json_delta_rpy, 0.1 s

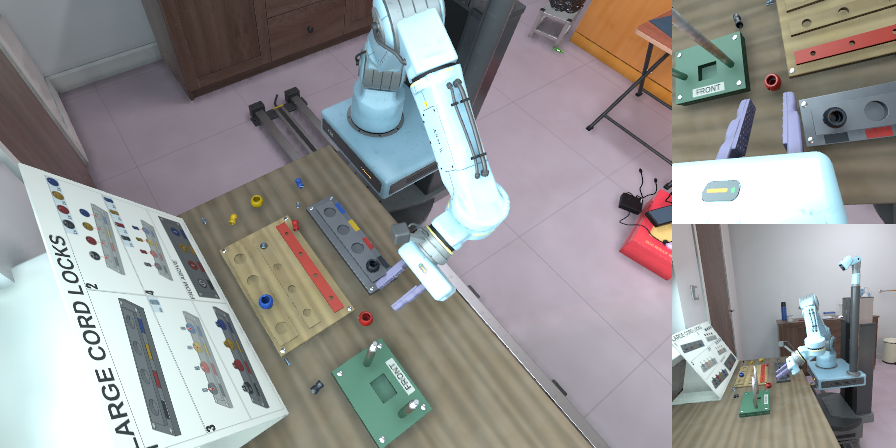R 437 495 59, 83 -2 -55, -3 -100 -1, 34. Base. Camera 682 671 695, -32 -43 -85, -83 55 4

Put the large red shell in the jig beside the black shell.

{"arm": {"position": {"x": 3.3, "y": 2.8, "z": -3.5}, "rotation": {"roll": 0.0, "pitch": -0.2, "yaw": -1.7}}}
